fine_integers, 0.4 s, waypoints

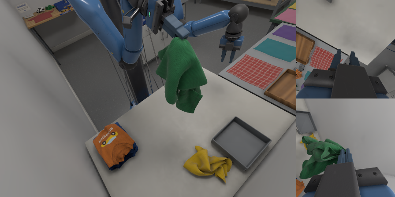R 531 -107 581, 91 3 -41, 40 2 91, 4. L 498 279 254, 8 -3 -100, -94 -34 -7, 30. Base. Camera 790 -385 796, -56 28 -78, 61 78 -16
53132,-10689,58080,14876,15380,9966,420,49813,27926,25437,-25513,17853,-1293,2959,0,0,0

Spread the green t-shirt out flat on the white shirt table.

53627,-10237,56434,14045,16658,10711,632,49480,26721,25250,-26311,18498,-2529,3859,-1,-14,-3
